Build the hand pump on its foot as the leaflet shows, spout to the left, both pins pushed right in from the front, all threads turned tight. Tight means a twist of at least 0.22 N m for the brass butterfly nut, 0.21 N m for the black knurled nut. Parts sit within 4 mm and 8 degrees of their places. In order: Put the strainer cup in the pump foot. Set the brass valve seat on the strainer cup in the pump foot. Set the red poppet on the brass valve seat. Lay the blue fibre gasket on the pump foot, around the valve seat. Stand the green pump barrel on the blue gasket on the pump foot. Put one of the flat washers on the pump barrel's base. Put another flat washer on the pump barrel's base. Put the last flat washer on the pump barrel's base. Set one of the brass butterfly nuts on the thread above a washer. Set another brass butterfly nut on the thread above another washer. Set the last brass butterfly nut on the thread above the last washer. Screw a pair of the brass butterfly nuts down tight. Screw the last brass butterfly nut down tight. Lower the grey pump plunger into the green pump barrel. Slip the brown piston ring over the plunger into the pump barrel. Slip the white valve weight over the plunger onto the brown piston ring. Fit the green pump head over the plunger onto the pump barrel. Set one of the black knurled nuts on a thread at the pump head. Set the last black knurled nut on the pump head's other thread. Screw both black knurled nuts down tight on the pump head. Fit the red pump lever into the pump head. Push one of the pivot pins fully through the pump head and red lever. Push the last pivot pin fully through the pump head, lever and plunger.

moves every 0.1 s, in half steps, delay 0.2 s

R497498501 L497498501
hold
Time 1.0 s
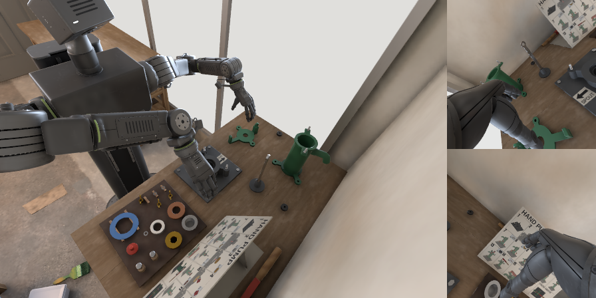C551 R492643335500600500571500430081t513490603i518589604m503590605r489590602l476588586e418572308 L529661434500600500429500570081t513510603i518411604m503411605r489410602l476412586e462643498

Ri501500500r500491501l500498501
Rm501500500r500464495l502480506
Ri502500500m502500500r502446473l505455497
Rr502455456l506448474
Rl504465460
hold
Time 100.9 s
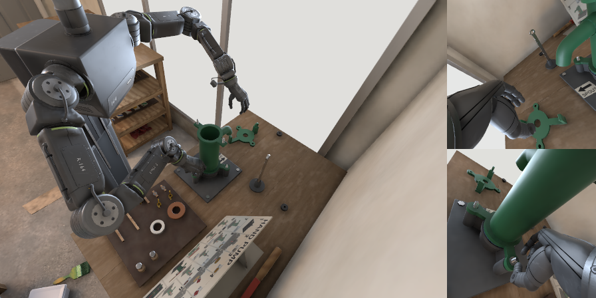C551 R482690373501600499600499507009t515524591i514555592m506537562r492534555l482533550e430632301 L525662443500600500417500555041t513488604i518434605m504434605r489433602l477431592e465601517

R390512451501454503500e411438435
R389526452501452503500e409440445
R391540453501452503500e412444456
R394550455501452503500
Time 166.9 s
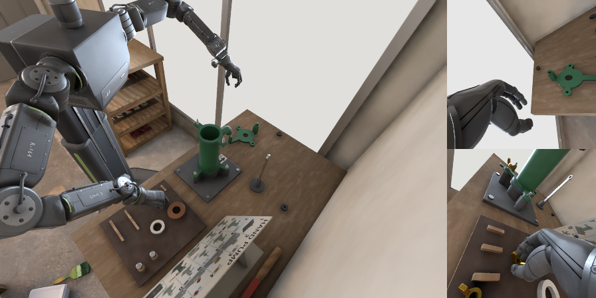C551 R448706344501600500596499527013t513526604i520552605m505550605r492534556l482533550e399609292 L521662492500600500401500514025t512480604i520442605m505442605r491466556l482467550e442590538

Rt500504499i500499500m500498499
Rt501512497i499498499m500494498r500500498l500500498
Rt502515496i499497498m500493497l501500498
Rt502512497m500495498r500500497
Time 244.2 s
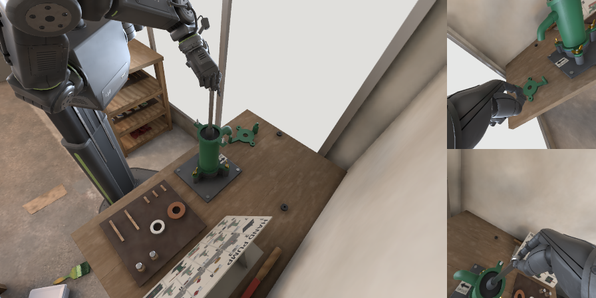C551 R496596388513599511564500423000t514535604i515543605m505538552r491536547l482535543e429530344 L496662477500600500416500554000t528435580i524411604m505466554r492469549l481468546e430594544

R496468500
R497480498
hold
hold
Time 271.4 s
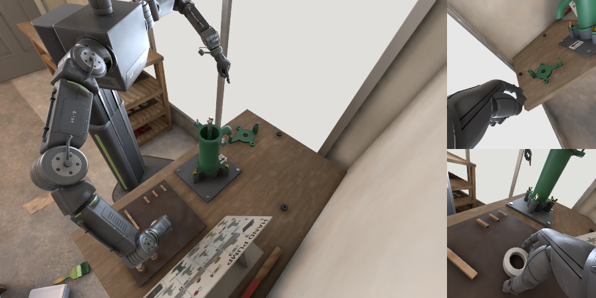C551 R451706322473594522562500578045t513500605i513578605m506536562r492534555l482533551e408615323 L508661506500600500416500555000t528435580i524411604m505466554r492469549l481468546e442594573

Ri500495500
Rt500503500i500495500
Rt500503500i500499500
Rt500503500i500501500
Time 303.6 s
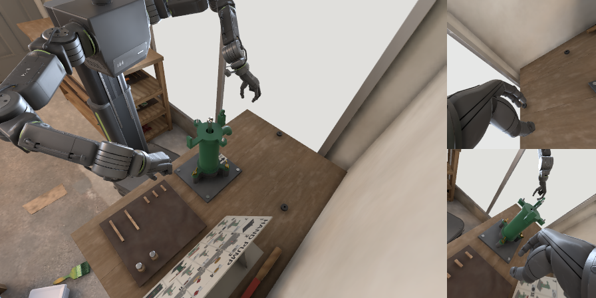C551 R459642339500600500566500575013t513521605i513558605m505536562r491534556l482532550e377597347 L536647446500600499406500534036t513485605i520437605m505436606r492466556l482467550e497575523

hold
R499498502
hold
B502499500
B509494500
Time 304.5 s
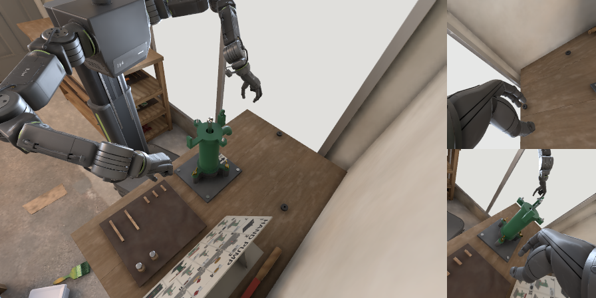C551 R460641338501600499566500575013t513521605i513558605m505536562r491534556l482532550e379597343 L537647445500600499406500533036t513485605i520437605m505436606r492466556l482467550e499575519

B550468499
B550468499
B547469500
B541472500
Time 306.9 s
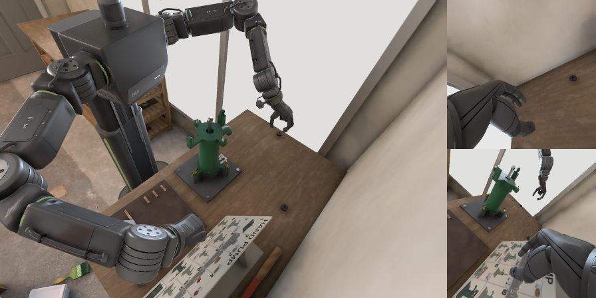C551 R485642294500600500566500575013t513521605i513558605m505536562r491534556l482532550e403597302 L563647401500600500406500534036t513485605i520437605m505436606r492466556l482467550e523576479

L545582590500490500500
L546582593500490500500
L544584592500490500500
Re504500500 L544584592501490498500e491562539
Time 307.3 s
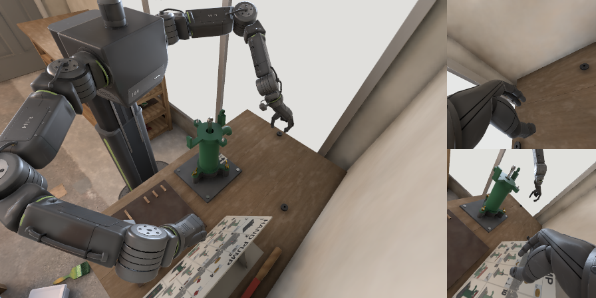C551 R485642294500600500566500575013t513521605i513558605m505536562r491534556l482532550e403596302 L570660414499600500404499529042t513488605i520434605m505433606r492466556l482467550e523584487

L545584590501492498500
L546584593501492498500
L546584593498490499500
L544584592498490499500
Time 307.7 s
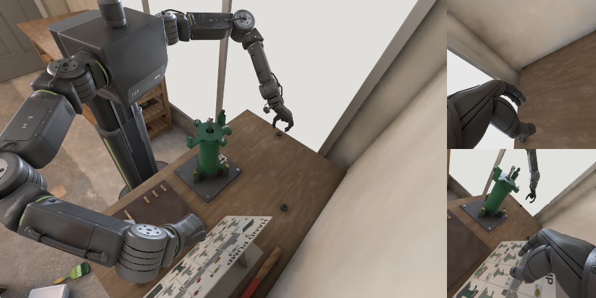C551 R485642294501600500566500575013t513521605i513558605m505536562r491534556l482532550e403596302 L577674429499600500403499524042t513488605i520434605m505433606r492466556l482467550e522594493

L545584590498490499500e494544499
L542584587501490498500
L533582567
L520576546
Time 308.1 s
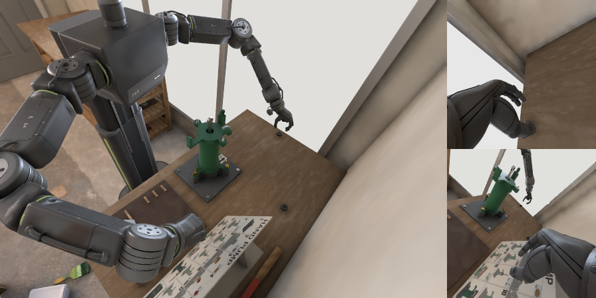C551 R485642294500600500566500575013t513521605i513558605m505536562r491534556l482532550e403596302 L585688444499600499402499518042t513488605i520434605m505433606r492466556l482467550e521602496

L508552523
hold
L499506502
L497500501500498500500
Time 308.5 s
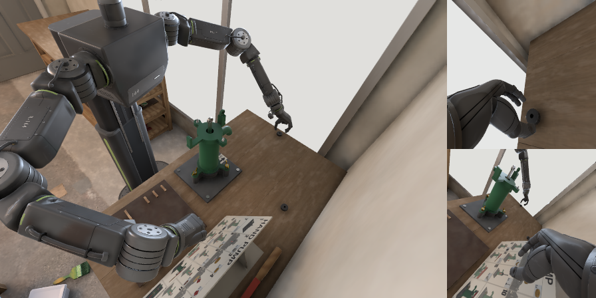C551 R485642294500600500566500575013t513521605i513558605m505536562r491534556l482532550e403596302 L590701454500600500401500515042t513488605i520434605m505433606r492466556l482467550e520610493

hold
hold
hold
hold
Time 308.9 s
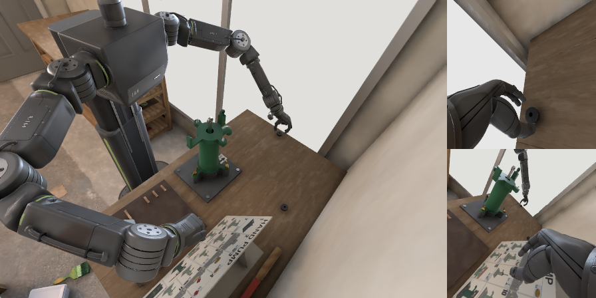C551 R485642294500600500566500575013t513521605i513558605m505536562r491534556l482532550e403596302 L590702454500600500401500515042t513488605i520434605m505433606r492466556l482467550e520611492

hold
L498498499
hold
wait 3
L494512503
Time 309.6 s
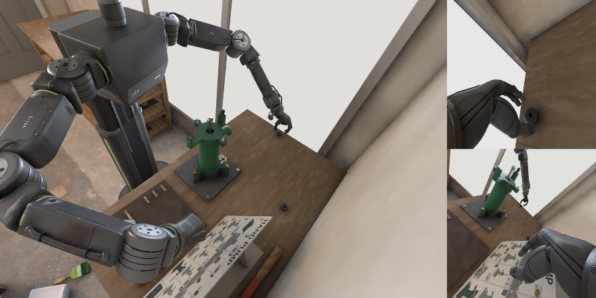C551 R485642294500600500566500575013t513521605i513558605m505536562r491534556l482532550e403596302 L590702453500600500401500515042t513488605i520434605m505433606r492466556l482467550e521611492

L493524505
L493532505
L496530502
L497522501
hold
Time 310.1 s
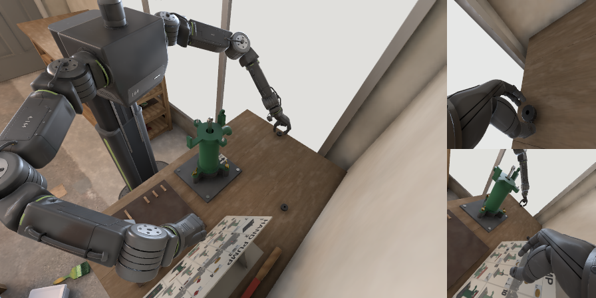C551 R485642294500600500566500575013t513521605i513558605m505536562r491534556l482532550e403596302 L590706454500600500401500515042t513488605i520434605m505433606r492466556l482467550e520613491

L497502501501500498500
hold
hold
hold
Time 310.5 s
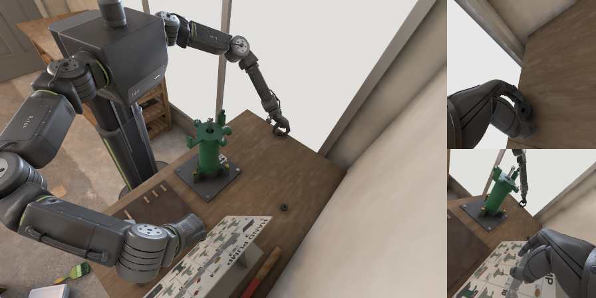C551 R485642294500600500566500575013t513521605i513558605m505536562r491534556l482532550e403596302 L590709454500600500401500515042t513488605i520434605m505433606r492466556l482467550e520615490

hold
Lt500494500i500506500m500506500
Lt500488500i500511500m500512500
Lt500487500i500513500m500513500
Lt500494500i500504500m500506500
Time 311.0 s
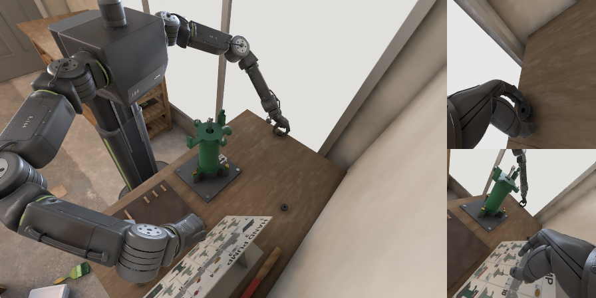C551 R485642294500600500566500575013t513521605i513558605m505536562r491534556l482532550e403596302 L590708454500600500401500515037t513486605i520436606m505436606r492466556l482467550e520615490

Lt500495499i499502499m500502499r500500499
Lt501489496i499504498m500503497r500500498l500500498
Lt501485495i499507498m500506497r500500497l501500498
hold
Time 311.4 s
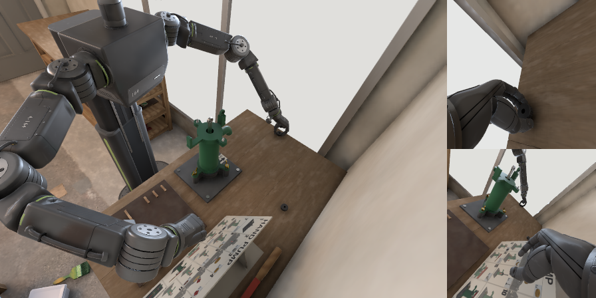C551 R485642294500600500566500575013t513521605i513558605m505536562r491534556l482532550e403596302 L590708454500600500401500515025t513480605i520443606m505443606r492466556l482467550e520615490

Lt501486496i499509498m500508497r500500498l501499498
Lr500500498
Lr500500498l500500498
Lm499508498r500500498l500500498
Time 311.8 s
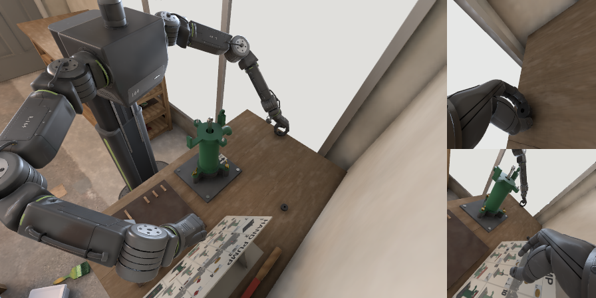C551 R485642294500600500566500575013t513521605i513558605m505536562r491534556l482532550e403596302 L590708454500600500401500515022t513478604i520443605m506443605r492466552l483467547e520615490

hold
Lr500500498l500500498
L496494502
L496476502498502499500
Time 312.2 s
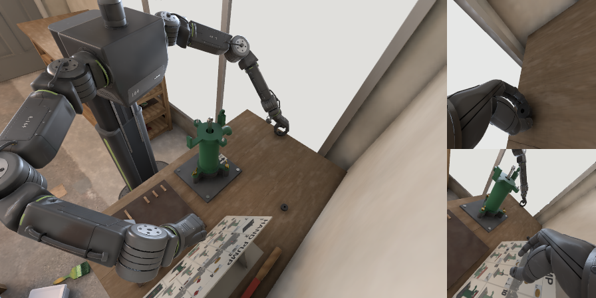C551 R485642294500600500566500575013t513521605i513558605m505536562r491534556l482532550e403596302 L590708454500600500401500515022t513478604i520444605m505444605r492466550l482466545e520615490

L495450501498504499500r500499498l500499499e506462522
L487420495500514500500e504446541
L477394491500524500500e495430562
L469376486500532500500
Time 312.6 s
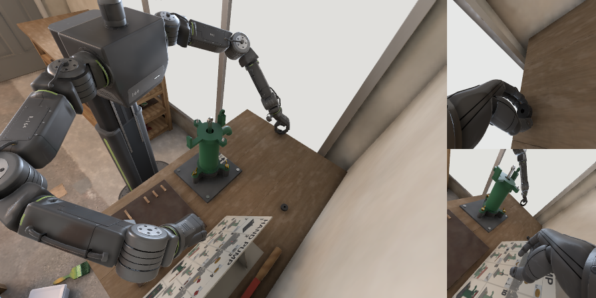C551 R485642294500600500566500575013t513521605i513558605m505536562r491534556l482532550e403596302 L590704454501600500401501516022t513478604i520444605m505444605r492466548l482466544e520613492

L465366484499538502500r499499499l500499499
L463364484499540502500e475430567
L463362484499542502500e474440561
L463362484499542502500
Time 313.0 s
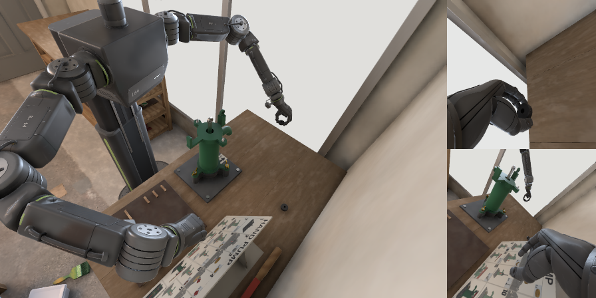C551 R485642294500600500566500575013t513521605i513558605m505536562r491534556l482532550e403596302 L585684452501600500406501533022t513478604i520444605m505444605r492465547l482465543e518601503

L463362484499542502500
L463362484500542500500
L462362483500542500500
L456364480500544500500
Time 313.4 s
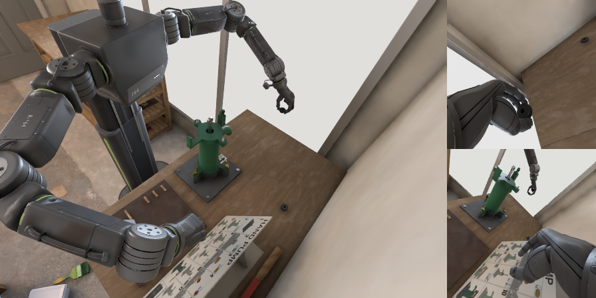C551 R485642294500600500566500575013t513521605i513558605m505536562r491534556l482532550e403596302 L580661449501600500416501554022t513478604i520444605m505444605r491465547l482465542e514591513

L449368476499546502500
L439374470499548502500e486468513
L429384466501548503500
L416396458501548503500
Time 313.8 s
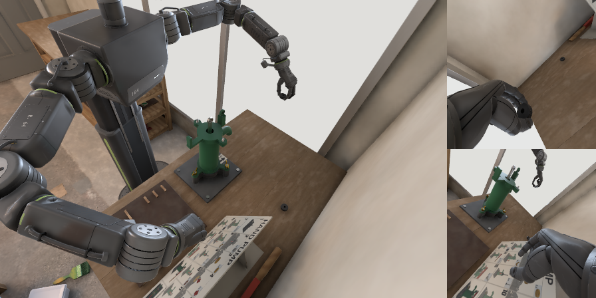C551 R485642294500600500566500575013t513521605i513558605m505536562r491534556l482532550e403596302 L574641446501600500429501571022t513478604i520444605m505444605r491465547l482465542e509586519

L404412454501550503500
L394428448500550500500
L387444444500550500500
L380460440499548502500
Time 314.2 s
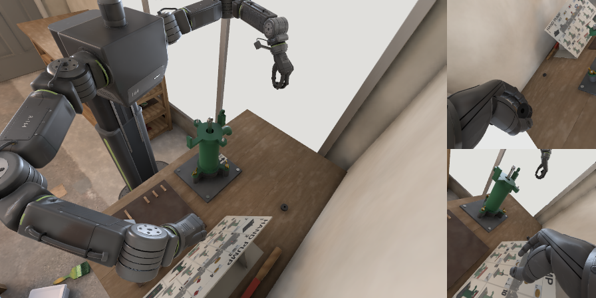C551 R485642294500600500566500575013t513521605i513558605m505536562r491534556l482532550e403596302 L561624439501600500451500587022t513478604i520444605m505444605r491465547l482465542e507581521

L375476437499546502500e507484488
L373488436499544502500e511482481
L371494435499542502500e516480472
L370498437501542503500e520478465
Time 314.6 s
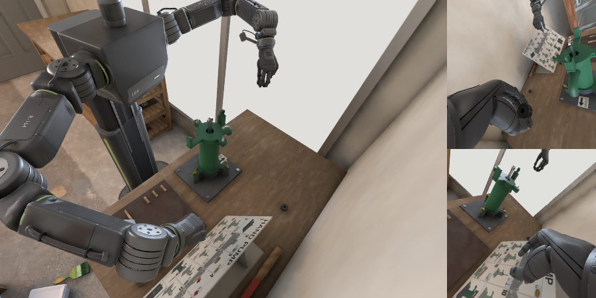C551 R485642294500600500566500575013t513521605i513558605m505536562r491534556l482532550e403596302 L539616428501600500480501598022t513478604i520444605m505444605r491465547l482465542e507579520

L370500437501542503500e525476457
L372506438499542502500e527476449
L372516438499542502500
L376532438499542502500
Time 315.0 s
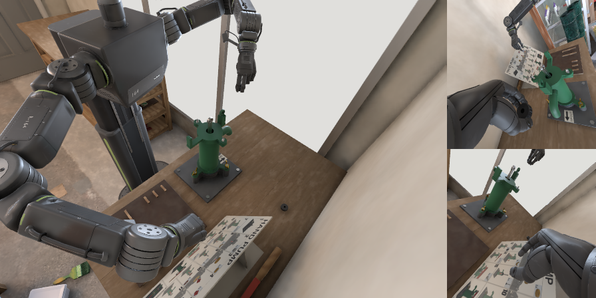C551 R485642294500600500566500575013t513521605i513558605m505536562r491534556l482532550e403596302 L518616418501600500504500600022t513478604i520444605m505444605r491465547l482465542e510575516

L378544439499542502500
L383558442499542502500
L390568446499540502500e539504405
L413576459499532502500e530508411
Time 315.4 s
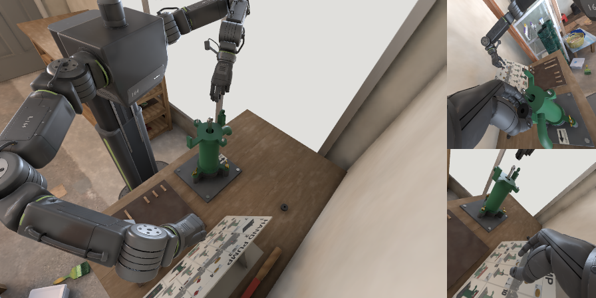C551 R485642294500600500566500575013t513521605i513558605m505536562r491534556l482532550e403596302 L500620409501600500524500597022t513478604i520444605m505444605r491465547l482465542e515572505

L437576473499522502500
L464554486
L481528496497506501500
hold
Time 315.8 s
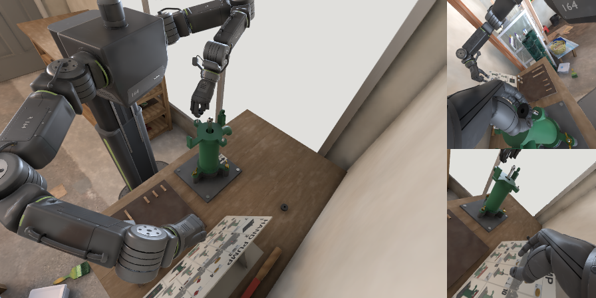C551 R485642294500600500566500575013t513521605i513558605m505536562r491534556l482532550e403596302 L485632401501600500542499591022t513478604i520444605m505444605r491465547l482465542e521573490

hold
hold
L499500502
hold
hold
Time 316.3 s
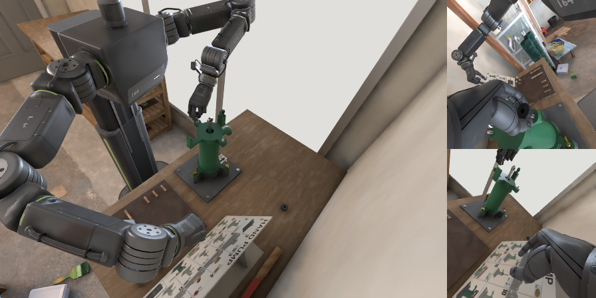C551 R485642294500600500566500575013t513521605i513558605m505536562r491534556l482532550e403596302 L483635400500600499545500589022t513478604i520444605m505444605r491465547l482465542e521574488

L501500503
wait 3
L501502503497500501500
L499506502496500502500
L499510502
L499514502497500501500
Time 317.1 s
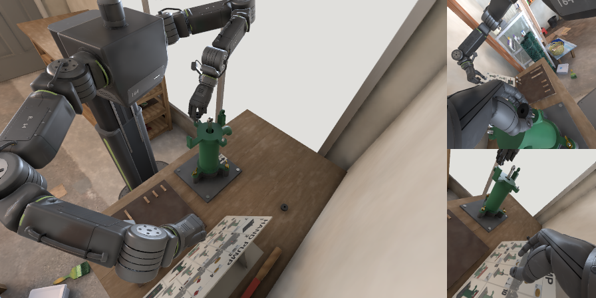C551 R485642294500600500566500575013t513521605i513558605m505536562r491534556l482532550e403596302 L483636400500600499545501589022t513478604i520444605m505444605r491465547l482465542e522575488

L499516502
L498516503498502499500
L498512503500516500500
L498506503500530500500
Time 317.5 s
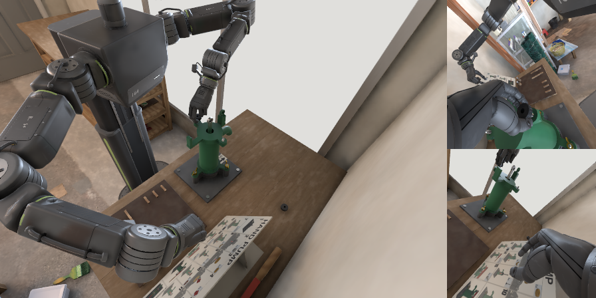C551 R485642294500600500566500575013t513521605i513558605m505536562r491534556l482532550e403596302 L484638400499600497545503589022t513478604i520444605m505444605r491465547l482465542e522576488

L499502502500542500500
L498500503500546500500
L498500503500548500500
L498500503499550502500e508526479
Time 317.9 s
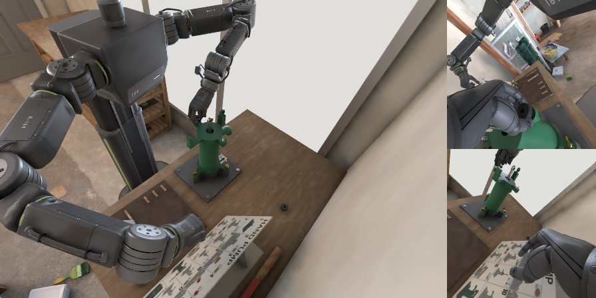C551 R485642294501600500566500575013t513521605i513558605m505536562r491534556l482532550e403596302 L484639400499600498556502583022t513478604i520444605m505444605r491465547l482465542e523579487

L498500503499550502500
L498500503499548502500
L498500503500548500500
L498500503498548499500
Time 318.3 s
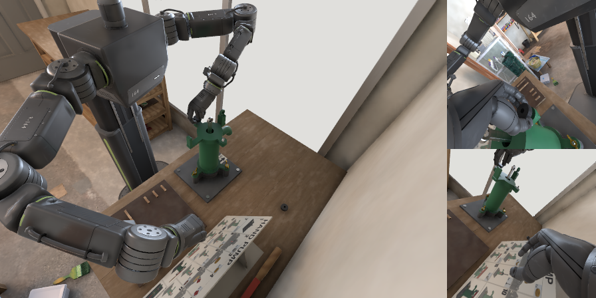C551 R485642294500600500566500575013t513521605i513558605m505536562r491534556l482532550e403596302 L484639400498600498575503566022t513478604i520444605m505444605r491465547l482465542e524584484

L498500503500548500500
L498498503500548500500e504514461
L498500503500548500500
L498500503500548500500
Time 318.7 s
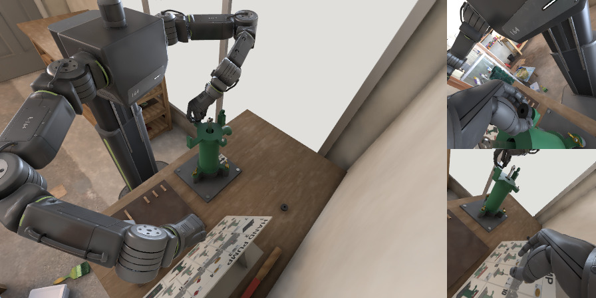C551 R485642294500600500566500575013t513521605i513558605m505536562r491534556l482532550e403596302 L484639400498600498590503543022t513478604i520444605m505444605r491465547l482465542e525587479

L500500504500548500500e500504456
L500498504500548500500e498492455
L500498504500548500500e496482454
L500500504500548500500e495474453
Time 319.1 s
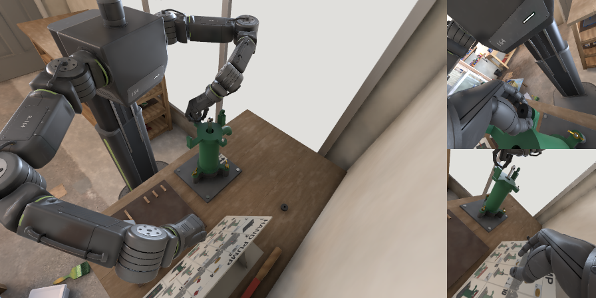C551 R485642294500600500566500575013t513521605i513558605m505536562r491534556l482532550e403596302 L483639400497600499599503513022t513479604i520444605m505444605r491465547l482465542e525589472

L500500504500548500500e493470452
L497500505500544500500e491464456
L498498503500532500500
hold
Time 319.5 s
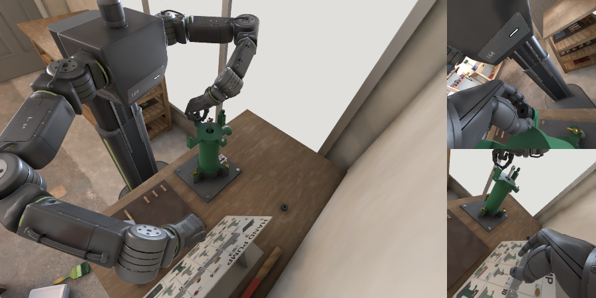C551 R485642294500600500566500575013t513521605i513558605m505536562r491534556l482532550e403596302 L484639400497600499599503488022t513479604i520444605m504444605r491465547l482465542e524585464

hold
hold
hold
Lt500493499i499504499m501504499
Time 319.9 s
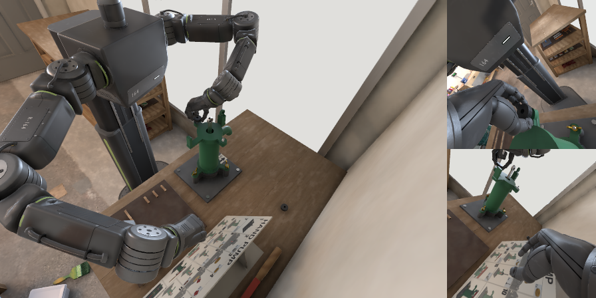C551 R485642294500600500566500575013t513521605i513558605m505536562r491534556l482532550e403596302 L483639400497600500596503471022t513479604i520445605m504444605r491465547l482465542e523582460

Lt500501500i500501500m500501500
Li500499500m500499500
L500500504t500501500i500498500m499498500
L500500504t500501500i500497500m500497500
Lt500502500i500497500m500497500
Lt500505500i500494500m500494500r500500502l500501503
Lt500503500m501495500r500501503l500501502
Lr500501506l501502505
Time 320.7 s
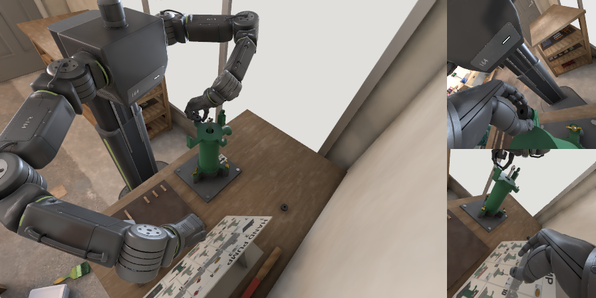C551 R485642294500600500566500575013t513521605i513558605m505536562r491534556l482532550e403596302 L484639400497600500596503471028t512482604i520441605m504441606r491465547l482465542e523582460

Ll501502503
Ll501501504
Lr500500502l500500503
Lr500500502l500500501
